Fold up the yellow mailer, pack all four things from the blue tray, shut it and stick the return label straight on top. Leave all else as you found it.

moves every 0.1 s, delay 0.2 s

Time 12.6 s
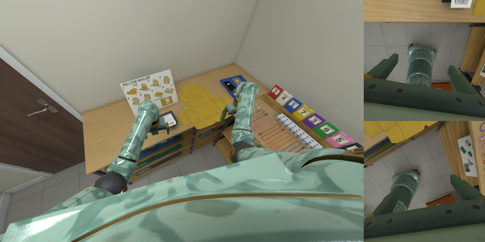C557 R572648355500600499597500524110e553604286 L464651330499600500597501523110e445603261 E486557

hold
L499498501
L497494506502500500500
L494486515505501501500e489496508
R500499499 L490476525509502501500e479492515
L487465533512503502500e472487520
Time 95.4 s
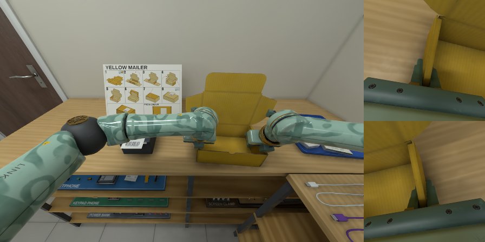C537 R574598340508588548599496490024e625534269 L516597345505587548599500490009e442548306 E500537

L500503500501500500500
hold
hold
R501501499 L500491498
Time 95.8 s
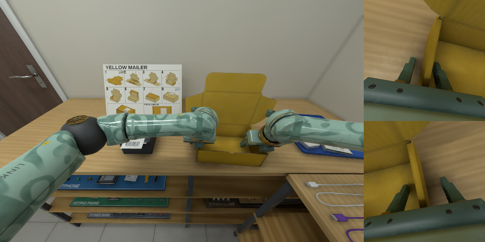C537 R574598340509588547599495489070e624534270 L516597345505587549600500490040e442547306 E500537

R500482495e502489495 L500470493
R500461492e503481491 L499450489
R499448490e504482489 L497443486501501500500
R503450489500500500500e504483488 L488450484499504501500
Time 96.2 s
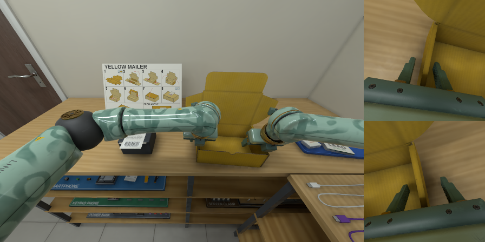C537 R574593338510588547599494489070e624532268 L515589342505587549600500490040e441543305 E500537

R511455491497500500500 L476462482497510503500
R523465494494500501500 L465474481496515504500
R537483496490500502500 L460487481495517505500
R547497499488500503500 L458495482494518506500
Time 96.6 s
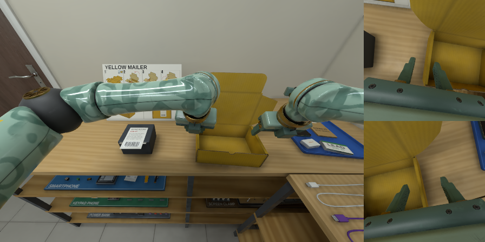C537 R577573335510588546599494489070e626525263 L509570336508588547598502481040e435530305 E500537

R550503500487500503500 L458498482494518506500e456507491
R549504500487500503500 L457497481495518506500e456507488
R549504500487500502500 L456497481495518506500e459508486
R550504500487500502500 L457497481494518506500e460506483
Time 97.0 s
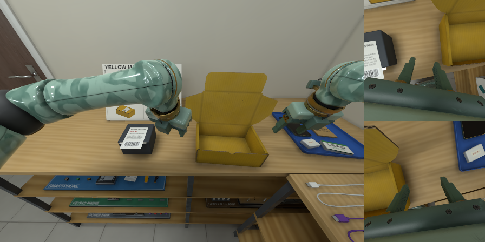C537 R599571334505596528599497490070e630527255 L489567327512592538588508453040e412530301 E500537

R550505499487500502500 L457498481494518506500
R549505500487500502500 L457497482494519506500
R549505500487500502500 L456497481494519506500
R539503500490500501500 L456497481494518506500
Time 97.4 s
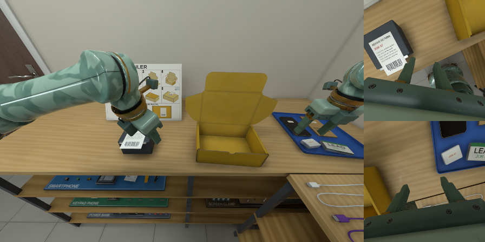C537 R617573333502599511600499491070e630527256 L474566321513595529574510434040e400532295 E500537

R519501499 L456497481495518506500
L455497481495518505500
L455497481495518505500
L456497481494519506500
